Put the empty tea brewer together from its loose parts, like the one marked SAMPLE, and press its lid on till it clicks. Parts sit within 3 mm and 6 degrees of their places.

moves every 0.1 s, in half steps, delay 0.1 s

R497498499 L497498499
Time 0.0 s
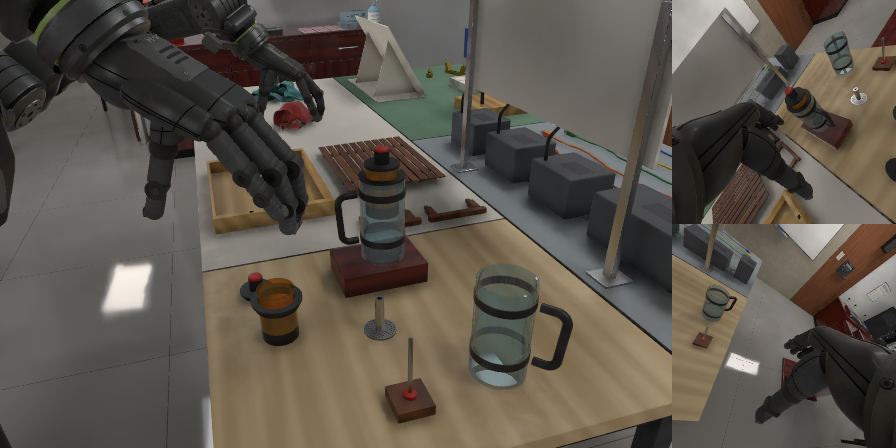C528 R478534331500600500599500488080t513490603i518589604m503590605r489590602l476588586e397495284 L476557465500600500401500512081t513510603i518411604m503410605r489410602l476412586e395527516

B501503505
B504510518
B507520535
B509529550
B510536560
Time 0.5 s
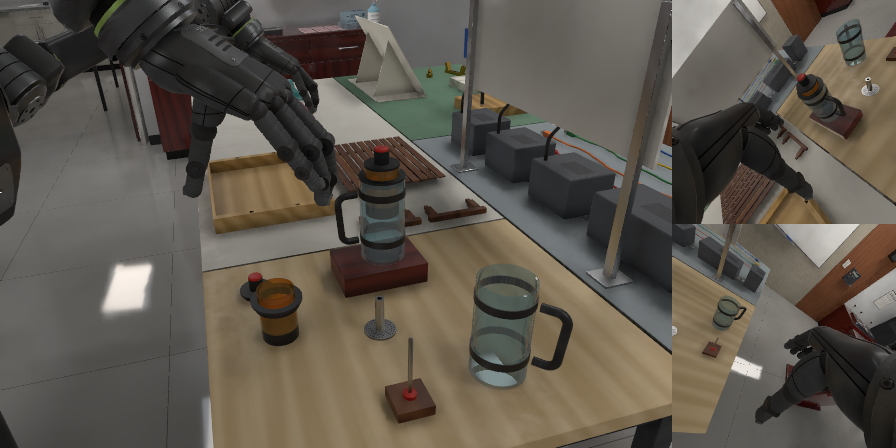C528 R484534345500600501600500496080t513490603i518589604m503590605r489590602l476588586e405495291 L472557479500600500400500504081t513510603i518411604m503410605r489410602l476412586e391527522

R497498510 B511538565
B511538564
B510534558
B508528548
B506519533
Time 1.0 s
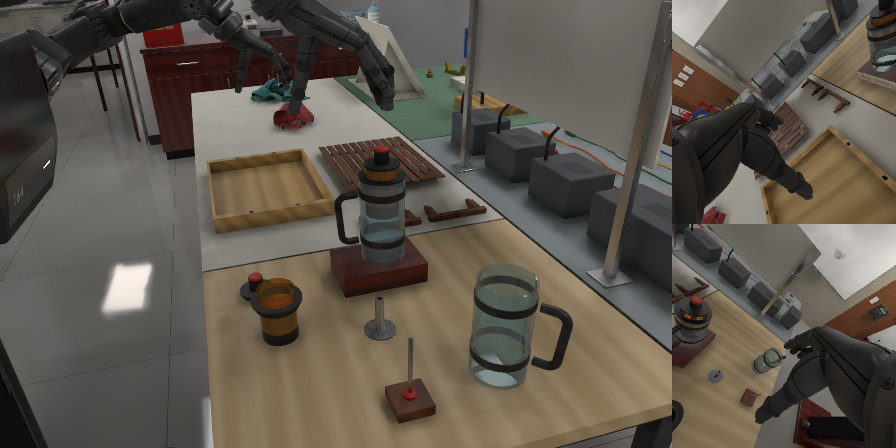C528 R498534399500600499598500519080t513490603i518589604m503590605r489590602l476588586e433495326 L456558526500600499402500481081t513510603i518411604m503410605r489410602l476412586e366527548

B503509516
hold
hold
hold
hold
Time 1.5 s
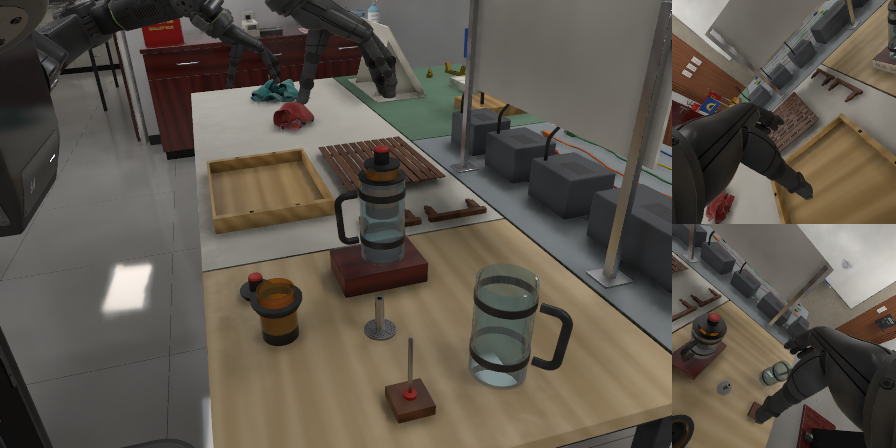C528 R499534407500600500597500523080t513490603i518589604m503590605r489590602l476588586e439495335 L452557532500600500403500477081t513510603i518411604m503410605r489410602l476412586e359527553

hold
hold
hold
hold
hold
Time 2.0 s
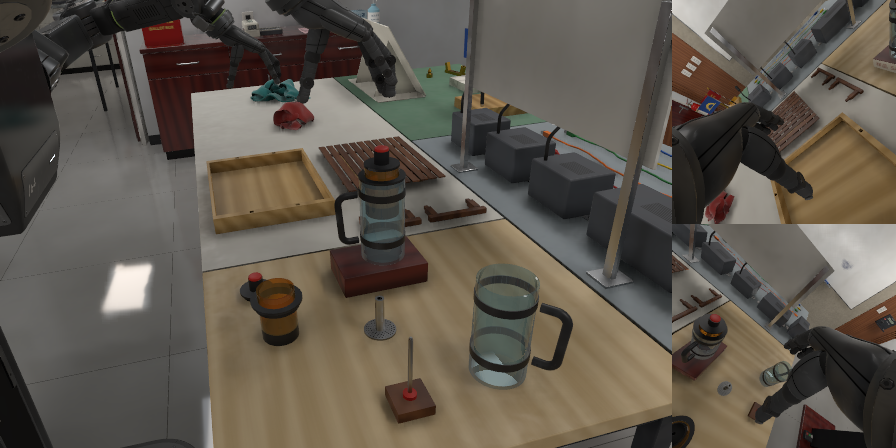C528 R499534408500600500597500523080t513490603i518589604m503590605r489590602l476588586e439495336 L452557533500600499403500477081t513510603i518411604m503410605r489410602l476412586e359527553

Ri499500500m500489500r500496501
Ri497500500m500467492r500476499l501487505
Ri496500500m501452473r501449481l504461502
Ri496500500m502461461r502451459l506447481
Rm502480466r503471456l505460461
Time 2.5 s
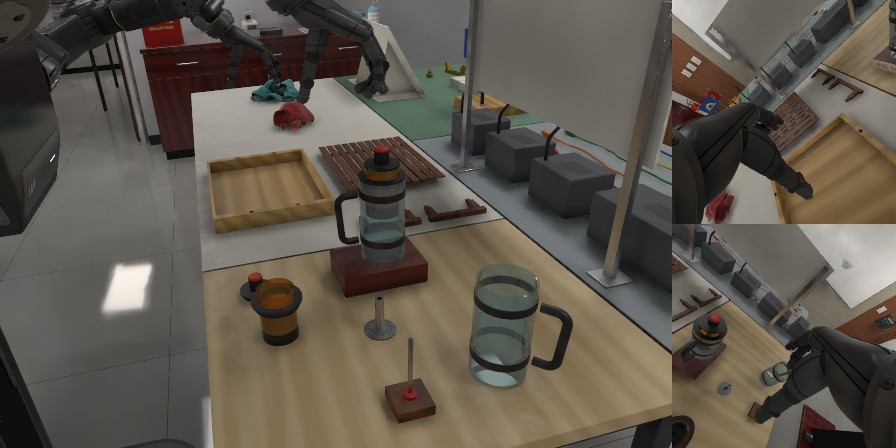C528 R499534408500600500597500523065t513490603i514589604m504547589r488550594l478560591e439495336 L452557533500600500403500477081t513510603i518411604m503410605r489410602l476412586e359527553

Rm501495482r502493472
Rr500500490l501499483
Rl500502495
R495506498500498500500t500504501i500492501r500500499l500501497
R487522499500494500500
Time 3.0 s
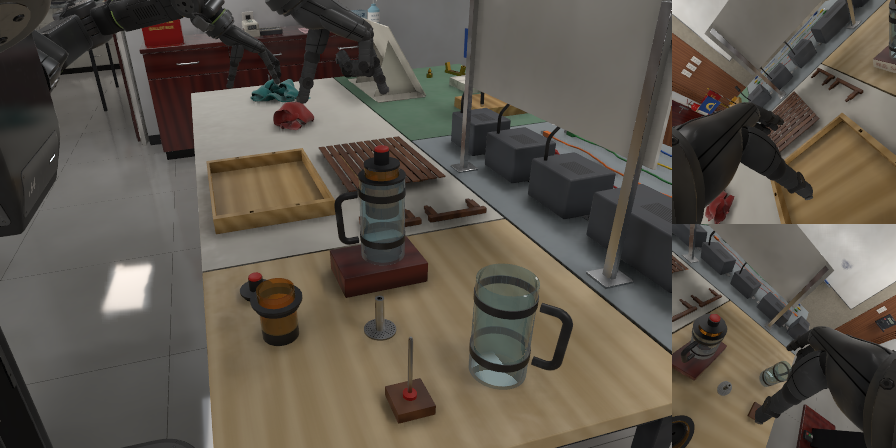C528 R499534408500600500597500523060t513489603i513589604m505537563r492534556l482533552e439495336 L452557533500600500403500477081t513510603i518411604m503410605r489410602l476412586e359527553

R477544500500488500500t500504501i500494501
R462572501500482500500t500504501i500497501
R451596501500476500500t500512502i500489502m500500498r500500499l500500499
R443610502502472499500t500504500i500499500m500500499r500501500e502546465
R439618504503468501500t500508501i500492500r500500499e501544468
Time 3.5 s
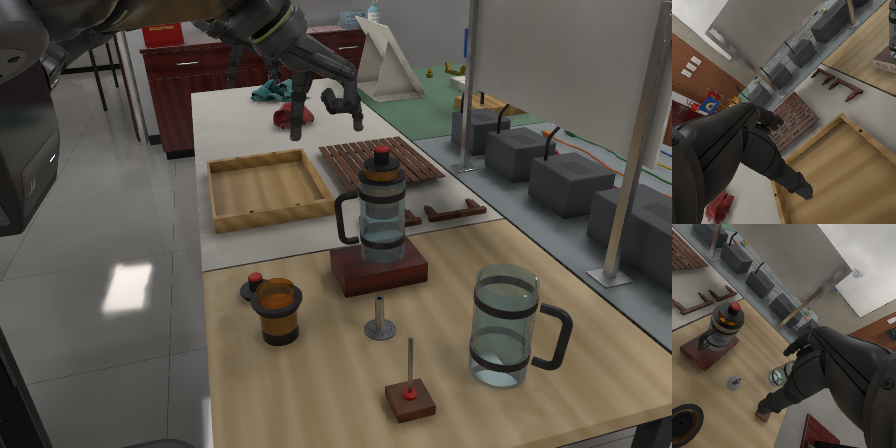C528 R494545408500600499595500532047t513497605i513578606m505537562r492533555l482533550e440500332 L452557533500600499403500477081t513510603i518411604m503410605r489410602l476412586e359527553

R437622502501468502500t500518500i501482499m500500498r500500498l500500498
R435624503501468502500t500497499i500505499m500500501r500500501l500500501
R435624503501468502500r500500501l500500501e512572476
R438622504500468500500e514574480
R441616503502468499500
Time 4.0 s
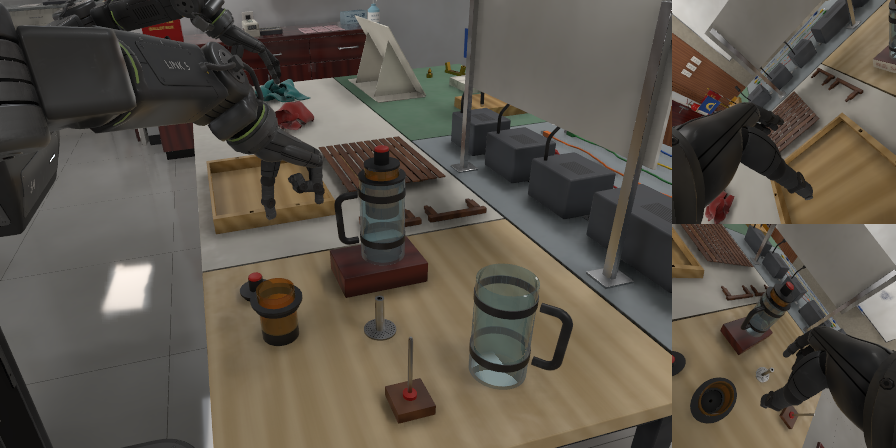C528 R480574410500600500583500555043t513501605i513578606m505537562r492534555l482533550e441511326 L452557533500600499403500477081t513510603i518411604m503410605r489410602l476412586e359527553

R448604503502472499500
R458588503503480501500e511558494
R472570500501486502500e509550495
R485554499e508542499
R493540498e507528502
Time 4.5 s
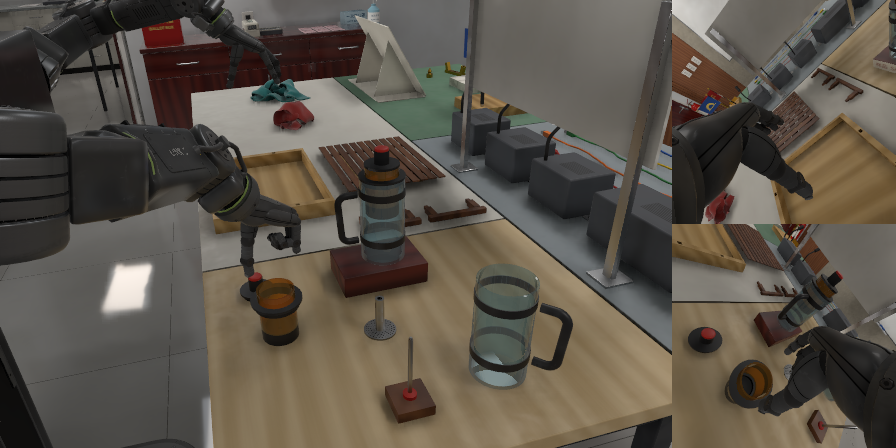C528 R471594410500600500573500568048t513498604i513580605m505537562r492534555l482533550e443524323 L452557533500600500403500477081t513510603i518411604m503410605r489410602l476412586e359527553

R496526500
R497516499
hold
hold
hold
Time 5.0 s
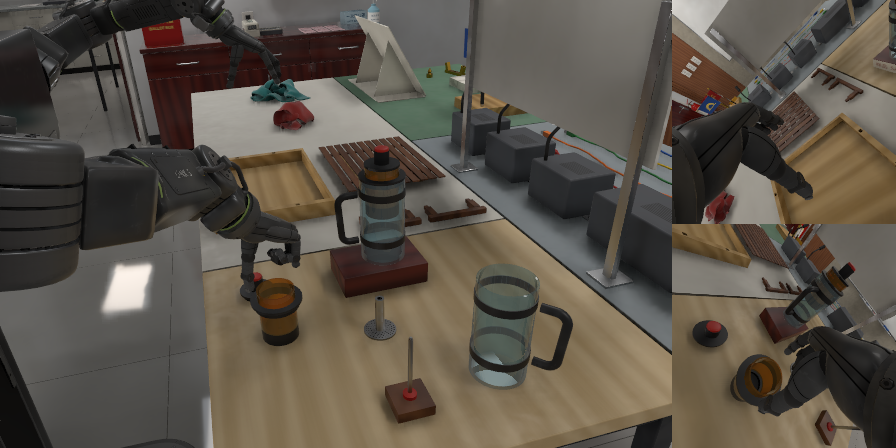C528 R471599410500600500573500569048t513498604i513580605m505537562r492534555l482533550e444528323 L452557533500600500403500477081t513510603i518411604m503410605r489410602l476412586e359527553

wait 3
R497498499
hold
hold
R496516501
R496534506499502498500
R496540506
R497536503
R497526499
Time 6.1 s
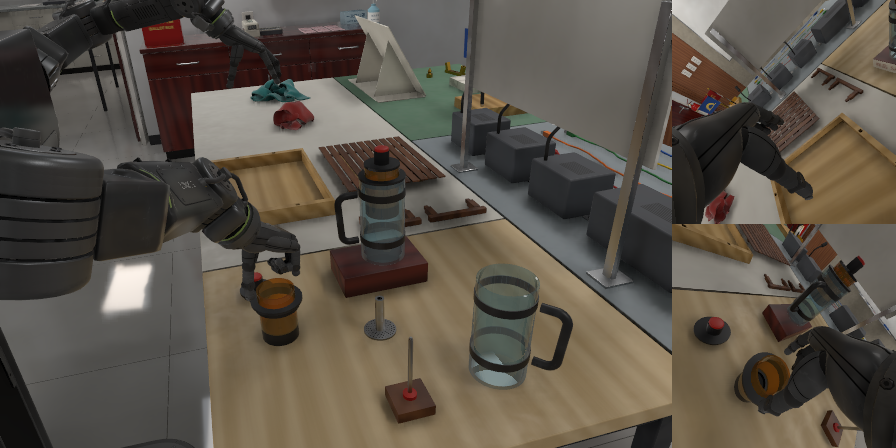C528 R470604411500600500573500568048t513498604i513580605m505537562r492534555l482533550e446531325 L452557533500600500403500477081t513510603i518411604m503410605r489410602l476412586e359527553

R499516498
R497508499
hold
hold
R499500498
hold
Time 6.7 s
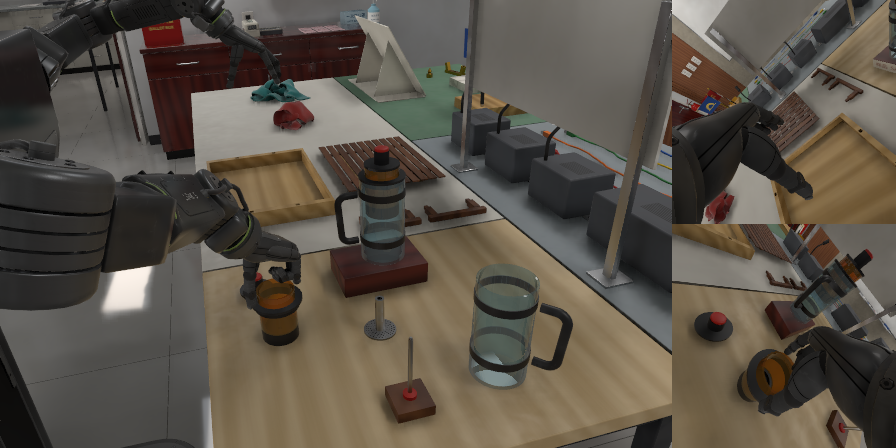C528 R470607411500600500573500568048t513498604i513580605m505537562r492534555l482533550e446533326 L452557533500600500403500477081t513510603i518411604m503410605r489410602l476412586e359527553

hold
Rt500506500i500494500
hold
Ri500494500
Rt500505500i500494500
Rt500505500i500494500
Ri500494500
Rt500502500i500497500
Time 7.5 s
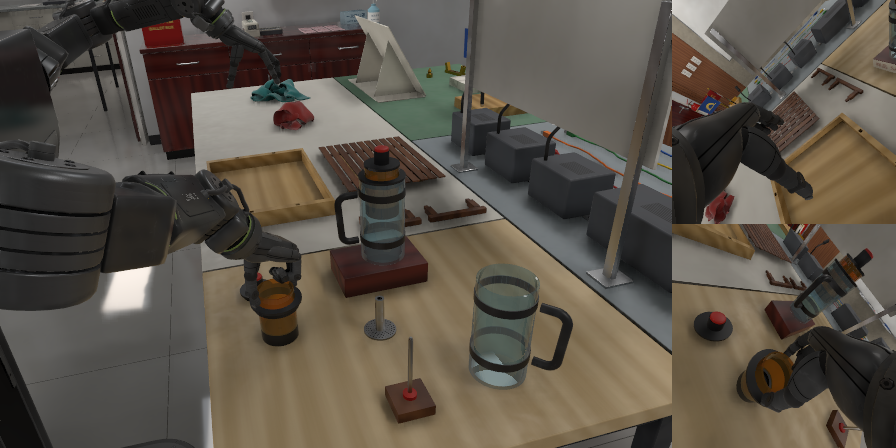C528 R470607411500600500573500568036t513505604i513571605m505537562r492534555l482533550e446533326 L452557533500600500403500477081t513510603i518411604m503410605r489410602l476412586e359527553

Rt500506500i500492500m500500499r500500499l501500499
Rt500512500i501488500m500500497r500500497l501500498
Ri501488499
Rt501514499i501487499m500500497l501500498
Rm500500497r500500498l501500498
Rr500500498
Rm500500497r500500498l500500498
hold
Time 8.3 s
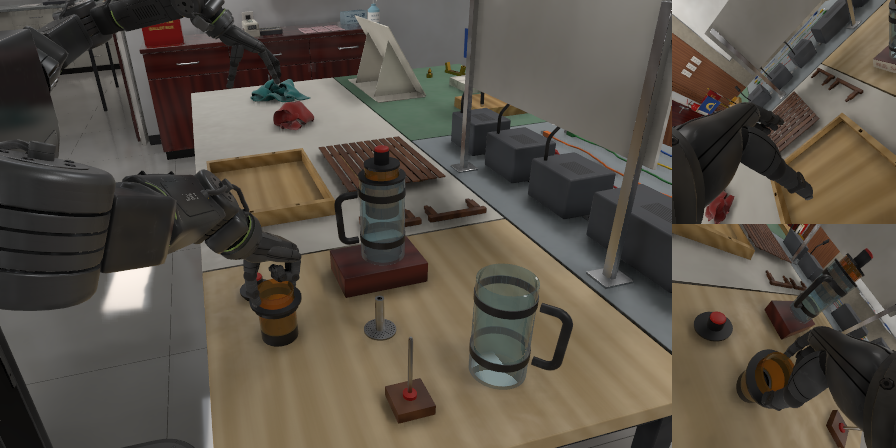C528 R470607411500600500573500568034t513506604i512570605m505537558r492534552l483533547e446533326 L452557533500600500403500477081t513510603i518411604m503410605r489410602l476412586e359527553

Rm500500498r500500498l500500498
R497494499m500500498r500500498
R501472497
R509446495e490464491
R530426489500506500500m500501499r499501499l500501499
R554416480500514500500
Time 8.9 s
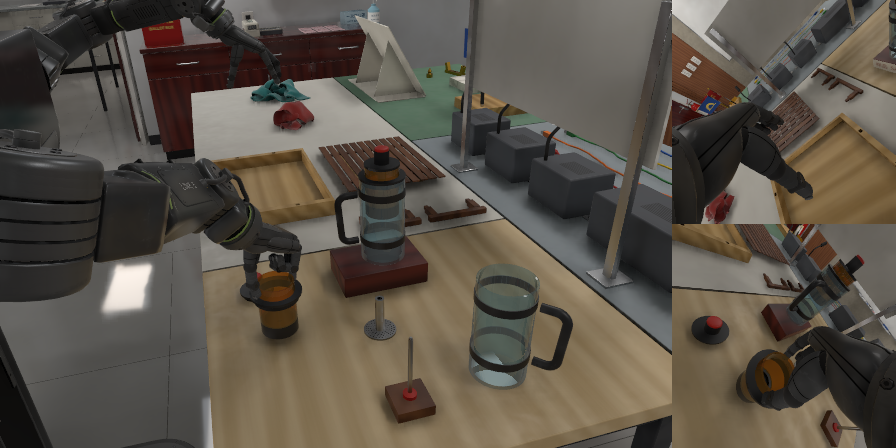C528 R471602411500600500573500568034t513506604i512570605m505537554r492533549l483533544e446531325 L452557533500600500403500477081t513510603i518411604m503410605r489410602l476412586e359527553

R577412473500522500500
R591414470500524500500
R597416468500526500500
R599416467500526500500e499462509
R600416465502526499500e504466516
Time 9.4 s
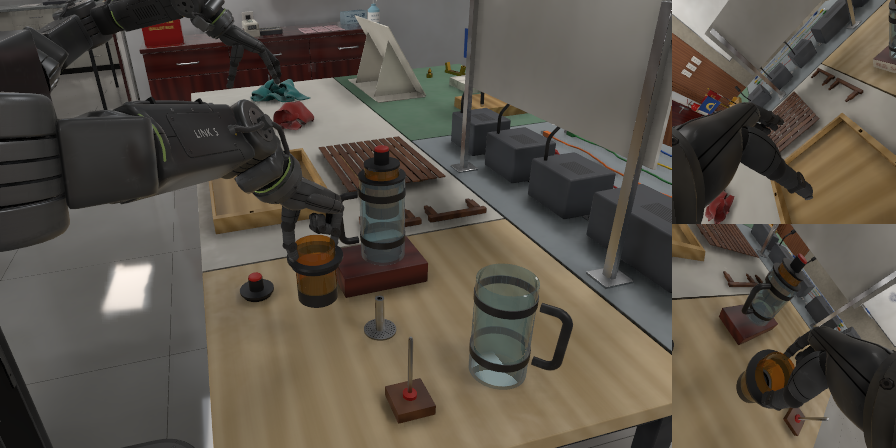C528 R489584405500600500583500555035t513506604i512570605m505538553r491534548l482534544e443522323 L452557533500600500403500477081t513510603i518411604m503410605r489410602l476412586e359527553

R600416465501526497500e508468521
R600418465499526498500e511470524
R600418465499526498500e516470532
R606426462499528498500e520474537
R610436463499530498500e529478549
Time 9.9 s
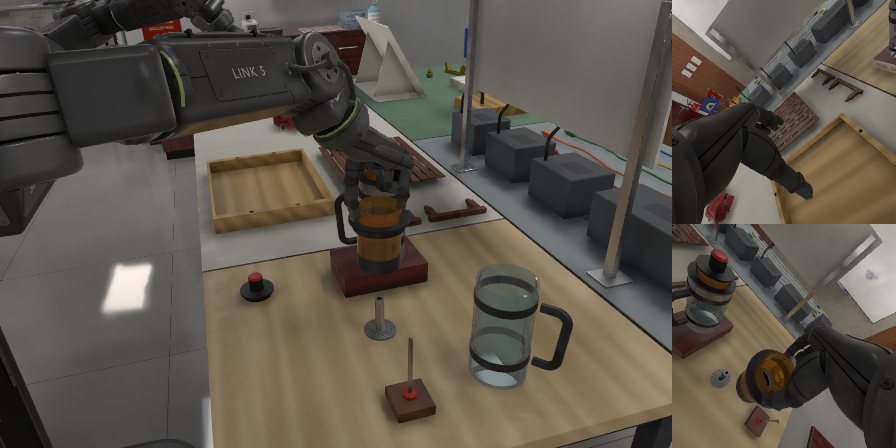C528 R509569399499600500591500540035t513506604i512570605m505538553r491534548l482534544e444515327 L452557533500600500403500477081t513510603i518411604m503410605r489410602l476412586e359527553

R616454461499532498500e537486559
R619468459499530498500t499513500m500500499r500501499l500501499e542496566
R617482460499530498500e544506571
R609494461499528498500e543514574
R589508469499524498500
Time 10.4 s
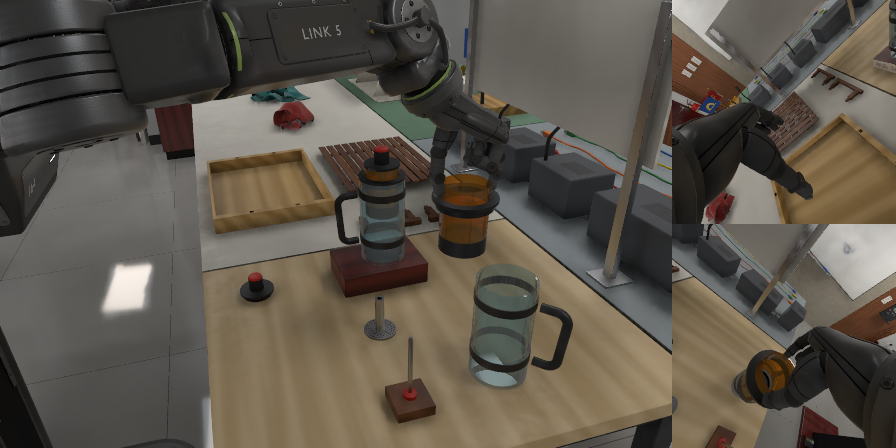C528 R536559390499600501598501518035t512506605i512570605m505538552r492535547l482535543e451513339 L452557533500600500403500477081t513510603i518411604m503410605r489410602l476412586e359527553

R566520475499518496500
R539526485499512496500
R520530490
R507526495
R501520497t501513499r500501500
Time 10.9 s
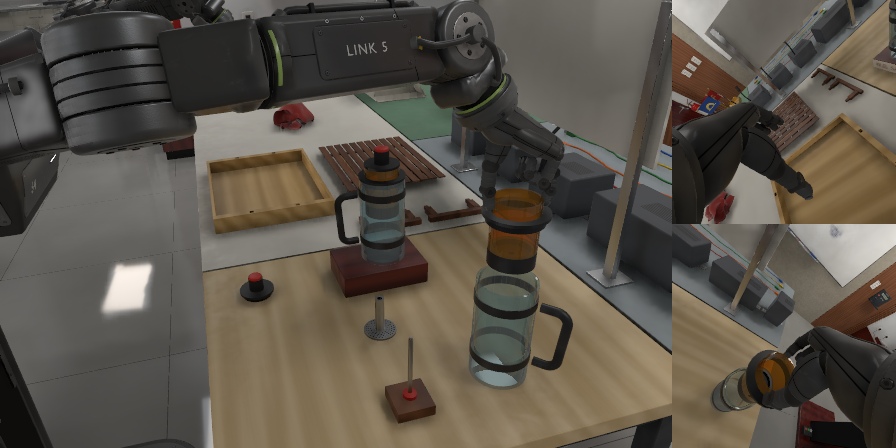C528 R548562386499600501600501508035t512506605i512570605m505538552r492535547l482535543e457517349 L452557533500600500403500477081t513510603i518411604m503410605r489410602l476412586e359527553

R499510498
R497504499
hold
hold
hold
R496524501
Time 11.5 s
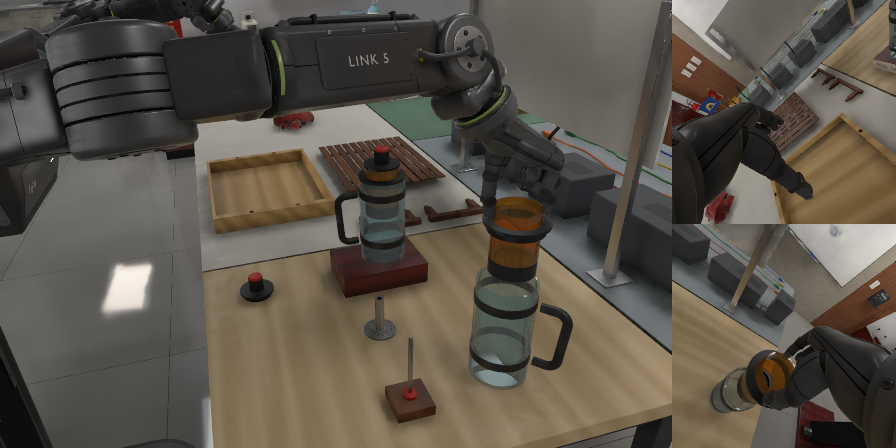C528 R548565386500600500600500507035t512506605i512570605m505538552r492536547l482535543e457518349 L452557533500600500403500477081t513510603i518411604m503410605r489410602l476412586e359527553

R496548506503500501500
R496568506
R497570503e508528505
R497560499e507522506
R497544499
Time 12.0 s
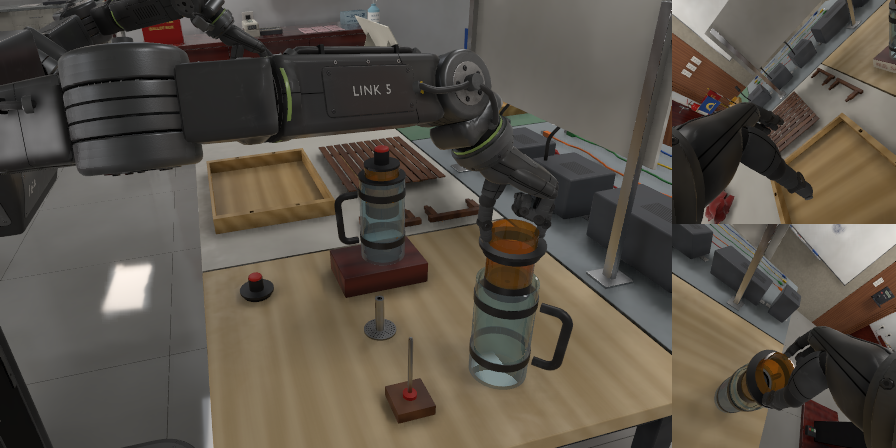C528 R548575387499600501600501507035t512506605i512570605m505538552r492536547l482535543e458522349 L452557533500600500403500477081t513510603i518411604m503410605r489410602l476412586e359527553

R497528499
R497518499t502513499
R497510499
R497506499
hold
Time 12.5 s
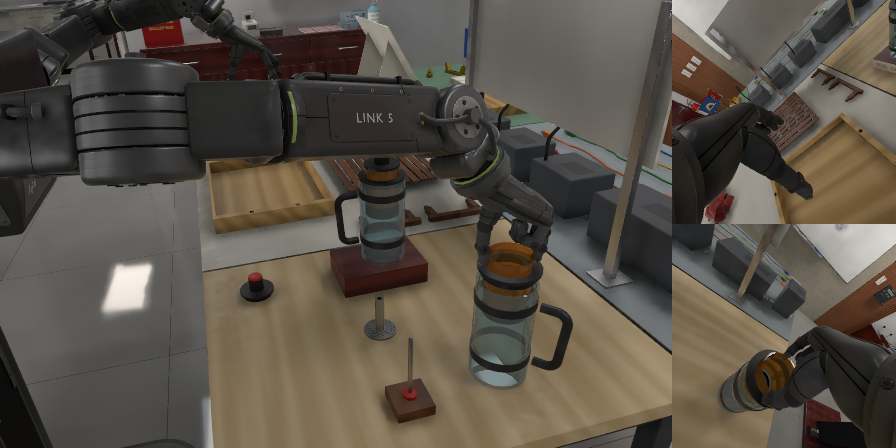C528 R548582387499600501600500507035t513506605i512570605m505538552r492536547l482535543e459525349 L452557533500600500403500477081t513510603i518411604m503410605r489410602l476412586e359527553

hold
hold
R497502497
R495508498
R495512498
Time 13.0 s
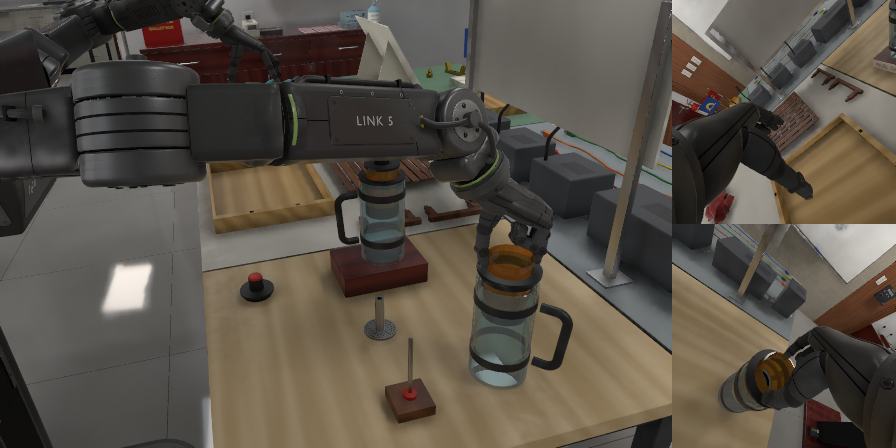C528 R548582387499600501600500507035t514506605i512570605m505538552r492536547l482535543e459525349 L452557533500600500403500477081t513510603i518411604m503410605r489410602l476412586e359527553

R497512497
R497510499
R497506499
Rt499513499
hold
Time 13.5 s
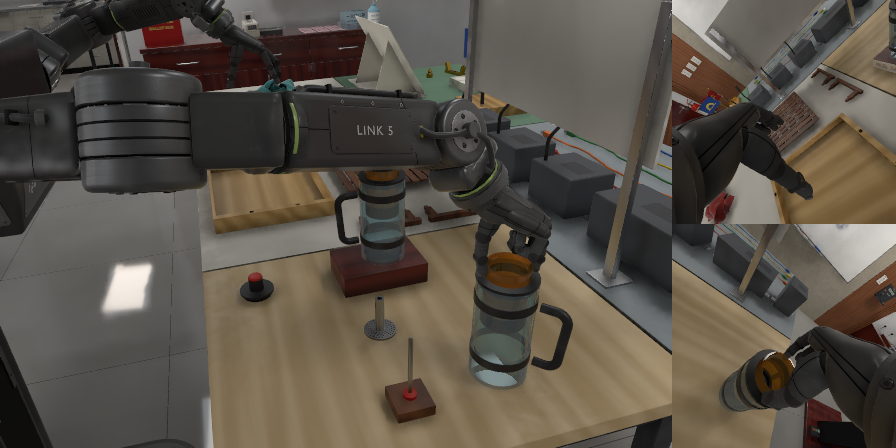C528 R548585387499600501600501507035t513506605i512570605m505538552r492536547l482535543e459526349 L452557533500600500403500477081t513510603i518411604m503410605r489410602l476412586e359527553

hold
R497500499
R497502499t500510500i501490500
R497502499t500503500i500497500
Rt500499500i500501500
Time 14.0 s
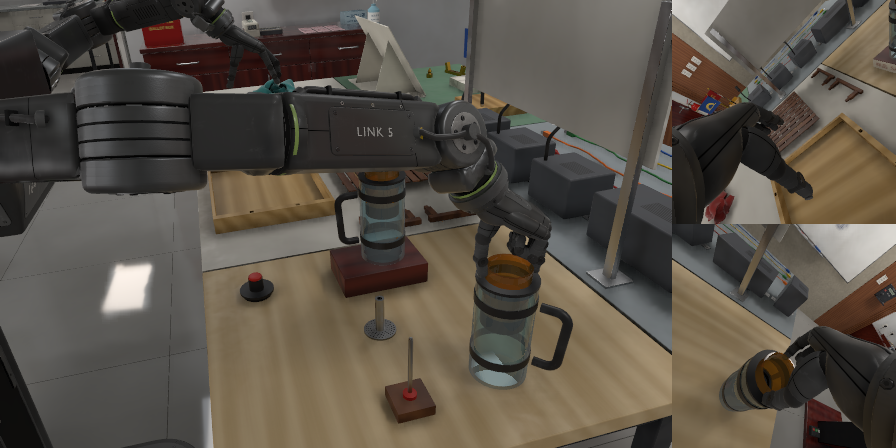C528 R548585387499600501600500507035t512506604i513570606m505538552r492536547l482535543e459526349 L452557533500600500403500477081t513510603i518411604m503410605r489410602l476412586e359527553

Rt500499500i500501500
Rt500498500i500502500
Rt500498500i500502500
Rt500495500i500506500m500500502r500500501l500500501
Rt500493500i500509500m500499505r500499504l501498502
Rm500498506r500499503l500498504
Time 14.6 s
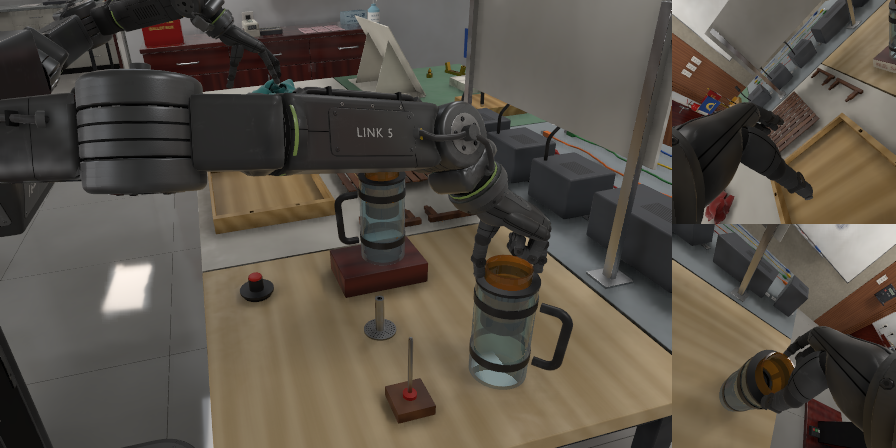C528 R548586387499600501600500507041t512502604i512574606m505538553r492536547l482535543e459526349 L452557533500600500403500477081t513510603i518411604m503410605r489410602l476412586e359527553

Rm500499506r500499505l500499503
Rm500500505r500499504l500500502
Rr500499504l500500501
Rr500500502l500500501
Rt500501500m500500501l500500501
Rr500500501l501500501
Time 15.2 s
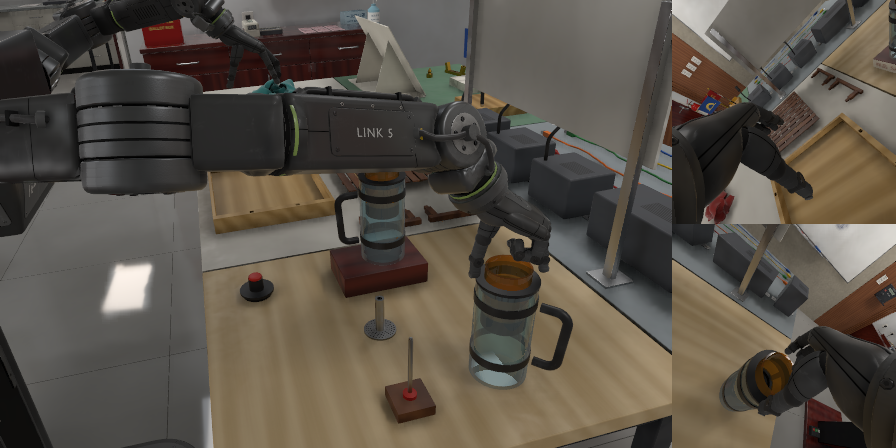C528 R548586387499600501600500507050t512496604i512582605m505536561r492534554l482533547e459526349 L452557533500600500403500477081t513510603i518411604m503410605r489410602l476412586e359527553

Rl501500501
Rl500500501
R497486499l500500502
R497462499
R487442494502504499500t500506500i500495500
R472434487502512499500t500511500i500489500
R451448478504524500500t500512500i500489500e471456457
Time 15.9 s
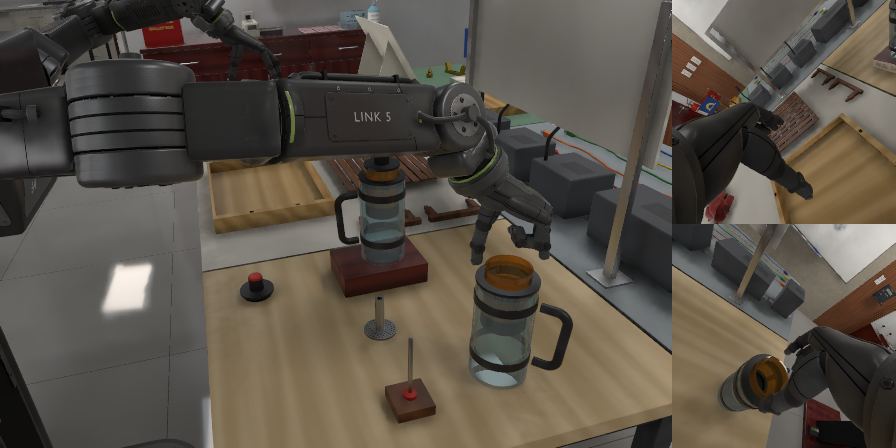C528 R547579387500600502600500506044t512501605i512579606m505536562r492534556l482533550e458524348 L452557533500600500403500477081t513510603i518411604m503410605r489410602l476412586e359527553

R432472468506534500500t500511500i500490500
R422496463508540499500t500510500i500489500
R420516464510542498500t500509500i500489500
R423530465510544498500t500508500i500488500e467514442
R420540464510544498500t500509500i500493500
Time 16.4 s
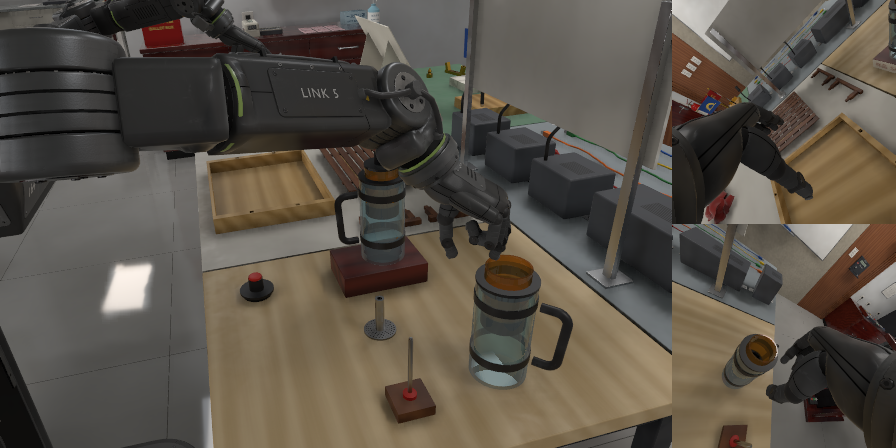C528 R533576380502600507598499481019t512517605i512561606m505536562r492534556l482533550e451518336 L452557533500600500403500477081t513510603i518411604m503410605r489410602l476412586e359527553

R423544465508542499500t500503500i500494500
R427542465508540499500t500504500
R438542472506536500500t501502499i501495499
R452542480504526499500t501508498i501491497m500500498r500500498l500500499
R467542487502516499500t500502500i500501500m500500501r499500500l501500500
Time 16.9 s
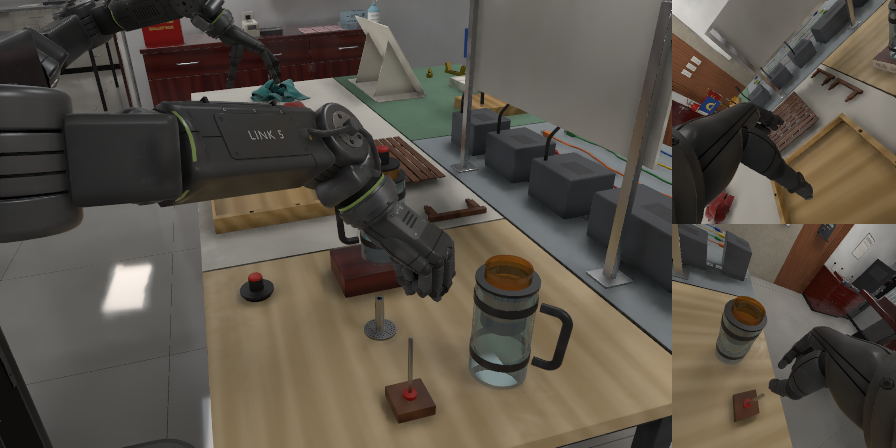C528 R519585374507599512588499453007t513524604i513552605m505536562r492534556l482533550e445522325 L452557533500600500403500477081t513510603i518411604m503410605r489410602l476412586e359527553

R479538491m500500501r500500501
R490530495i499505501r500500501l500500501
R495524498
R497514499
hold
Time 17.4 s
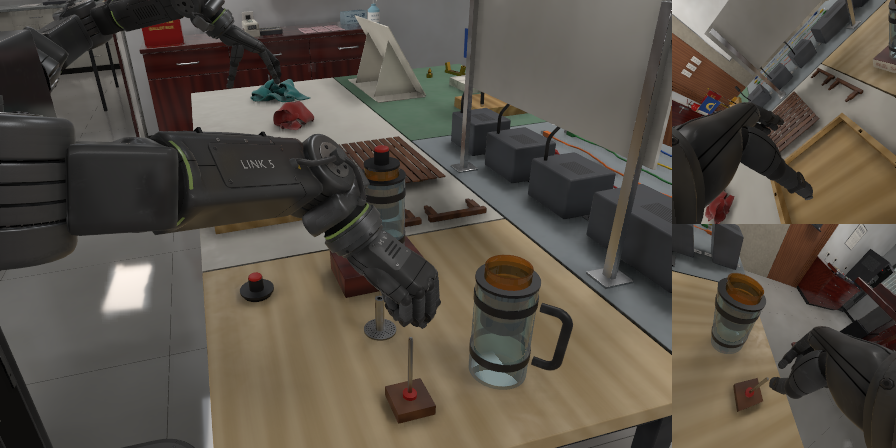C528 R515592372508599512586500449007t513525605i513553605m505536563r492534556l482533550e444525324 L452557533500600500403500477081t513510603i518411604m503410605r489410602l476412586e359527553

hold
hold
R499516503
R500534504501500502500e515506516
R500544504
R501540502
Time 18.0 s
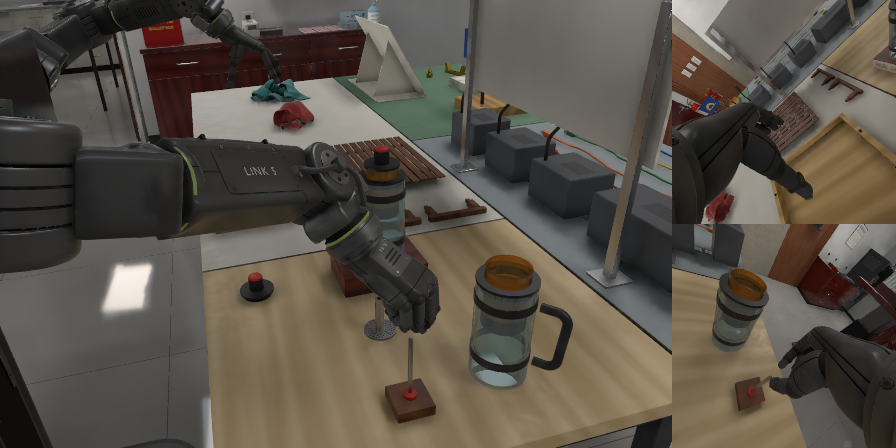C528 R515595373507599512586500449007t513525605i513554605m505536563r492534556l482533550e445526325 L452557533500600500403500477081t513510603i518411604m503410605r489410602l476412586e359527553

R500532500e505522502
R497524499e505526502
R497516499e502520499
R497510499
R497506499
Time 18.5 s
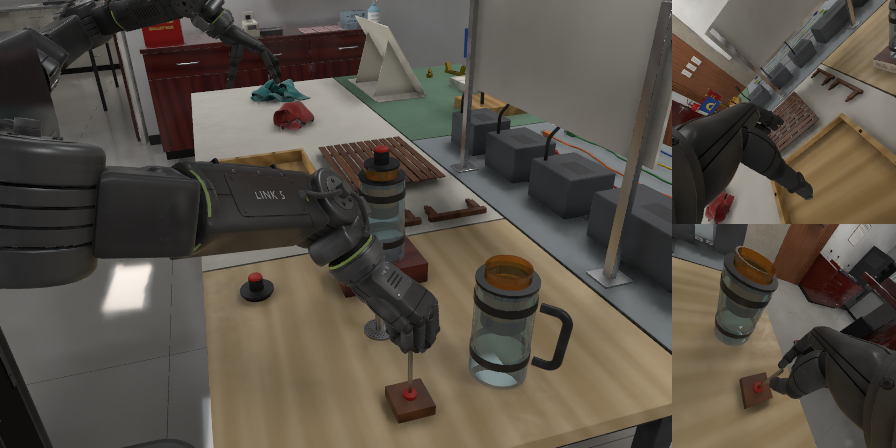C528 R516601373506599512586501449007t513525605i513554605m505536563r492534556l482533550e446530326 L452557533500600500403500477081t513510603i518411604m503410605r489410602l476412586e359527553

hold
R497502499
hold
hold
hold
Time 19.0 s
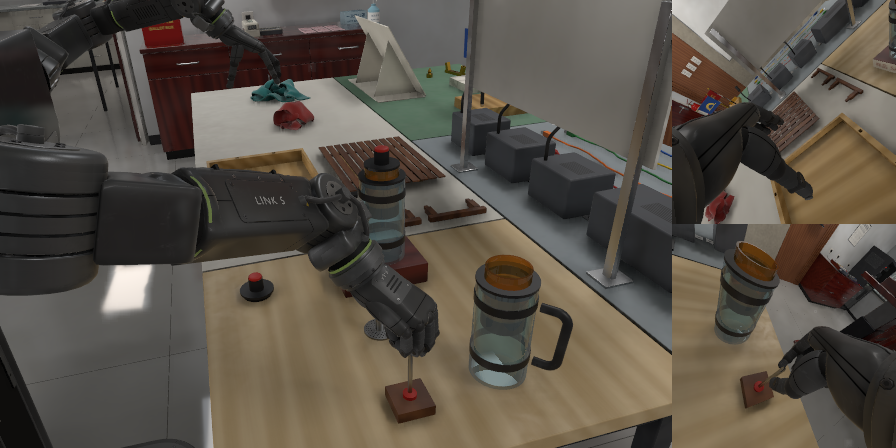C528 R516603373507599512586500449007t513525605i513554605m505536563r492534556l482533550e446531326 L452557533500600500403500477081t513510603i518411604m503410605r489410602l476412586e359527553

Rt500503500i500498500
R500498500t500506500i500496500
hold
Rt500505500i501496500
Rt500505500i501496500
Rt500505500i501496500
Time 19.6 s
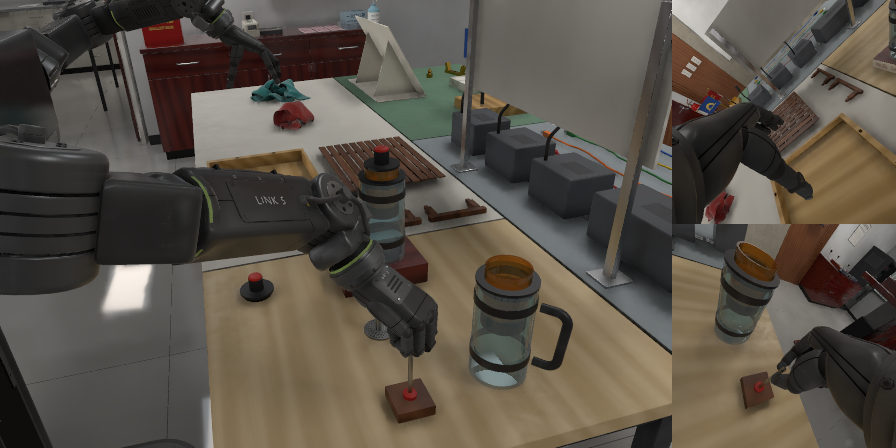C528 R516603373507599512586500449000t513531605i513549605m505536563r492534556l482533550e446531326 L452557533500600500403500477081t513510603i518411604m503410605r489410602l476412586e359527553

Rt500502500
Rt500503499i500497499m500500499r500500499l500500499
Rm500500498r500500498l500500498
hold
Rm500500498r500500498l501500498
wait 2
R497486499
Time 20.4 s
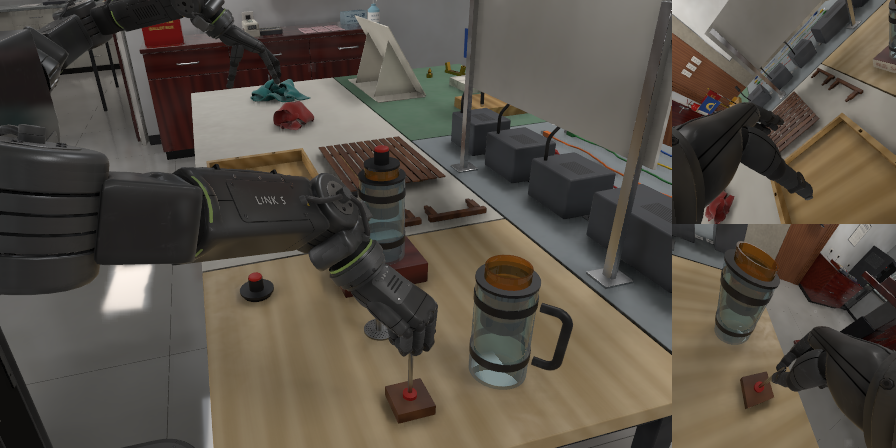C528 R516603373507599512586500449000t512532605i513548605m505536560r492534553l482533548e446531326 L452557533500600500403500477081t513510603i518411604m503410605r489410602l476412586e359527553

R497470499
R497444499
R497420499
R497396499
R500376500e484456491
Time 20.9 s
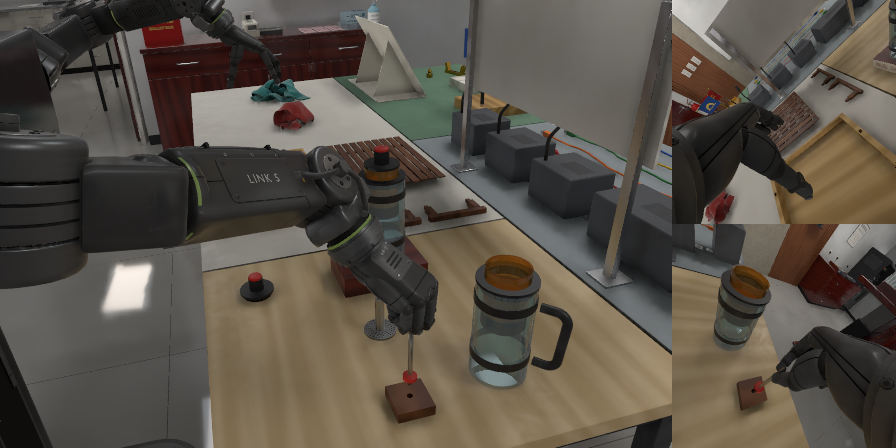C528 R516595373507599512586500449000t512532605i513548605m505536560r492533553l482533548e445528324 L452557533500600500403500477081t513510603i518411604m503410605r489410602l476412586e359527553

R508368504e489450500
R518368508500498500500e498450511
R531384514500484500500
R546402519500470500500
R560420524500460500500
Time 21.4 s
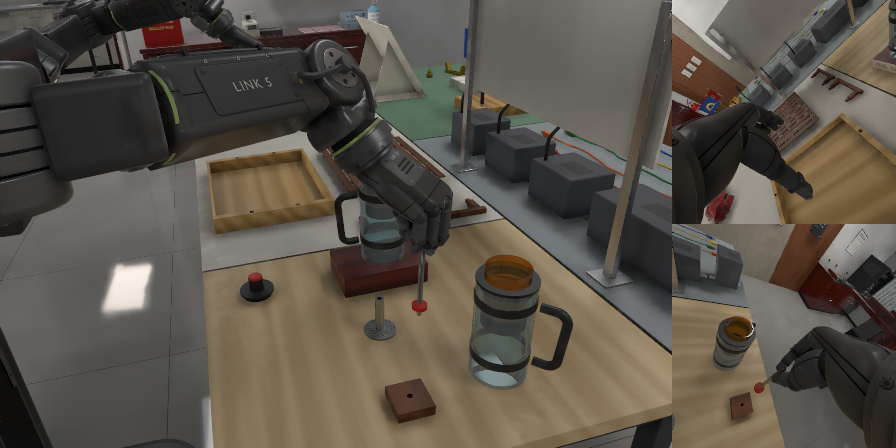C528 R520567375506599513588500453000t512532605i513548605m505536560r492533553l482533548e443519324 L452557533500600500403500477081t513510603i518411604m503410605r489410602l476412586e359527553

R573432528499454498500
R577442529499452498500
R578452531501452497500
R578466531501454497500e541498564
R575482529501458497500
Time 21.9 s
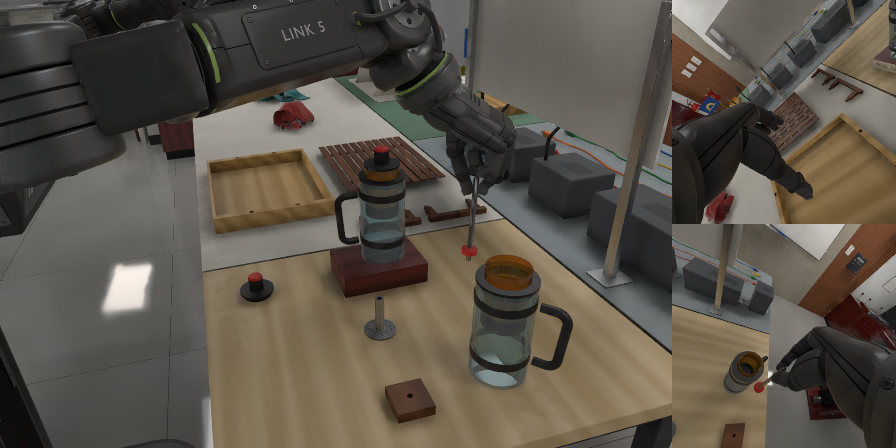C528 R535554381501599514599501485000t512532605i513548605m505536560r492533553l482533548e449516333 L452557533500600500403500477081t513510603i518411604m503410605r489410602l476412586e359527553

R563500525501464497500
R548514518500472496500
R530524510
R517530504501492497500
R505526502
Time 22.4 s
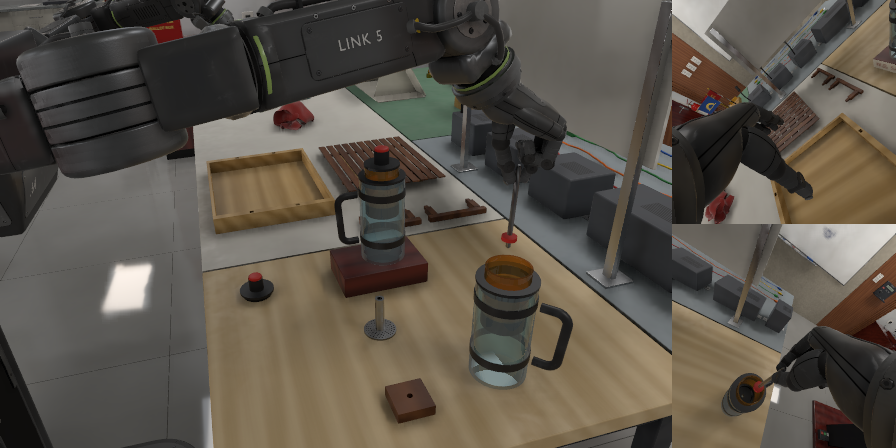C528 R546554386499599514600500506000t512532605i513548605m505536560r492533553l482533548e456518344 L452557533500600500403500477081t513510603i518411604m503410605r489410602l476412586e359527553

R500520500
hold
hold
hold
hold
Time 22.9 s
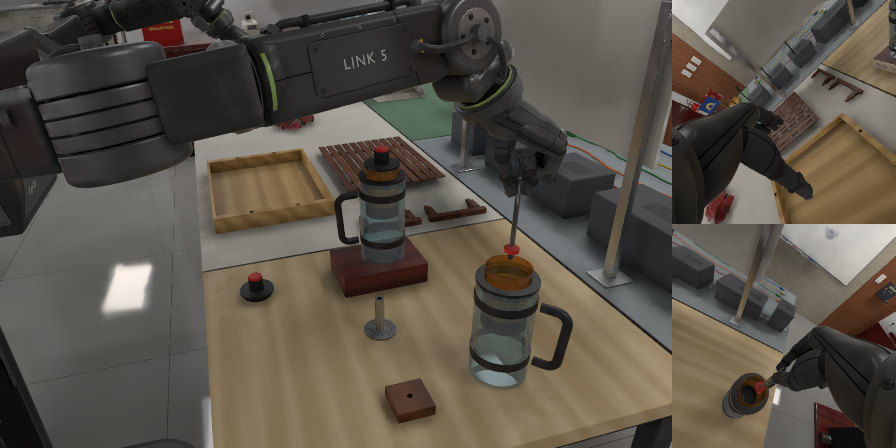C528 R547558386499599514600500508000t512532605i513548605m505536560r492533553l482533548e456521345 L452557533500600500403500477081t513510603i518411604m503410605r489410602l476412586e359527553

R500524500
R500550500
R500570500
R497572499e504524499
R497560499
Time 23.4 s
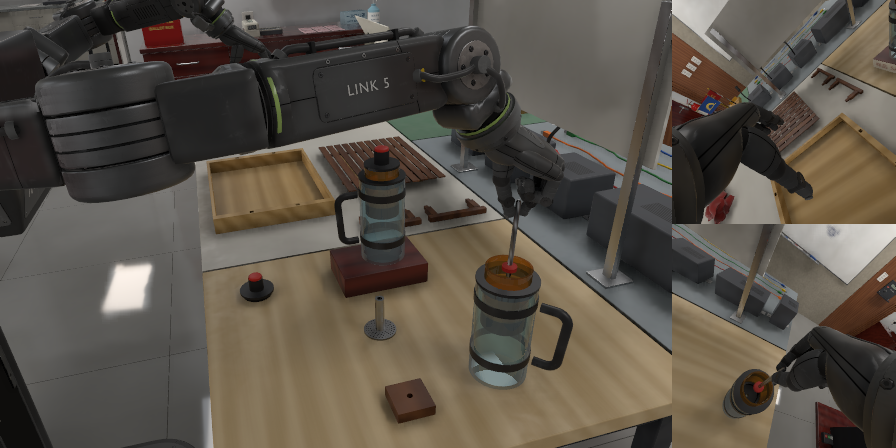C528 R547567386499599514600500508000t512532605i513548605m505536560r492533553l482533548e457524344 L452557533500600500403500477081t513510603i518411604m503410605r489410602l476412586e359527553

R496546500
R497530499
R497520499
hold
hold
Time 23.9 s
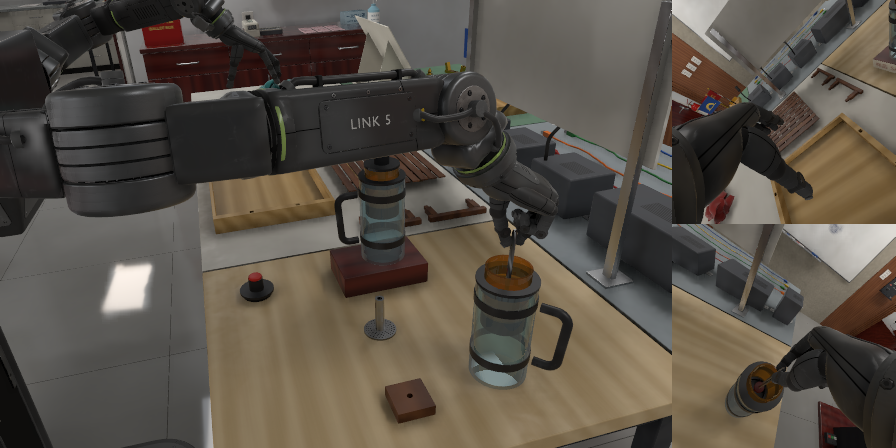C528 R547575386499599514600500508000t512532605i513548605m505536560r492533553l482533548e457527344 L452557533500600500403500477081t513510603i518411604m503410605r489410602l476412586e359527553

hold
hold
R497504499
R497508499
R496514500
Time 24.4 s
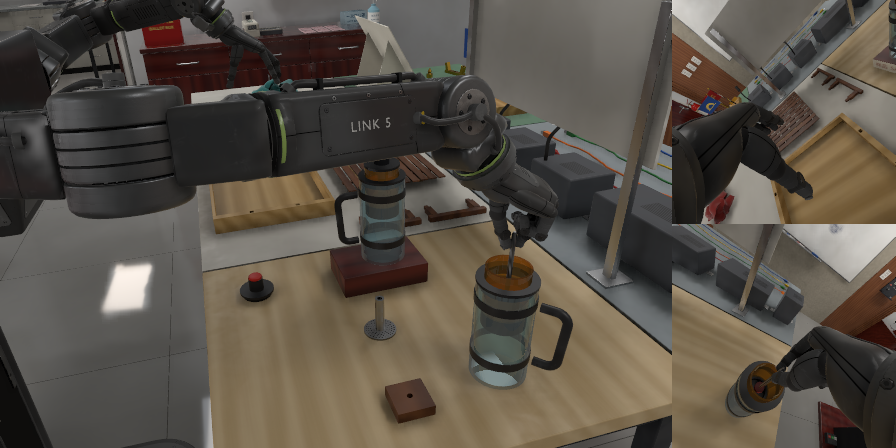C528 R547576386499599514600500508000t512532605i513548605m505536560r492533553l482533548e457527344 L452557533500600500403500477081t513510603i518411604m503410605r489410602l476412586e359527553

R496514500
R497514499
R497514499
R497512499
R497510499
